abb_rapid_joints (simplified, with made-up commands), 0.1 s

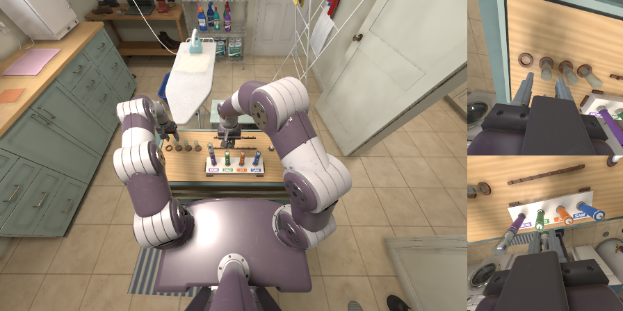R joints -30 23 27 88 -1 42 31, 421 18 243, 0 -1 -100, 0 -100 1, 18. L joints 19 56 20 59 0 45 -19, 543 355 121, -1 0 -100, 0 -100 0, 46. Torso joints 849. Base. Head 0 60. Camera 9 2 858, 50 0 -87, 0 -100 0
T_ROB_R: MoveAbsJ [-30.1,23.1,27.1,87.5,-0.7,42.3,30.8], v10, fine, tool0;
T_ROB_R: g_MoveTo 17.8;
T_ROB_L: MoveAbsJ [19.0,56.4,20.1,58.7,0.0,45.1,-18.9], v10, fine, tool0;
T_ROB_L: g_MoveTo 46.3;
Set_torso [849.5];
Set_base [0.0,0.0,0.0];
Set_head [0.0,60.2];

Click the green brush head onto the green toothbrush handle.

T_ROB_R: MoveAbsJ [-32.0,25.0,27.7,86.5,-0.1,40.7,32.2], v150, fine, tool0;
T_ROB_R: g_MoveTo 9.8;
T_ROB_L: MoveAbsJ [18.9,56.3,20.2,58.8,-0.1,45.0,-18.8], v10, fine, tool0;
Set_base [0.1,-0.1,0.0];
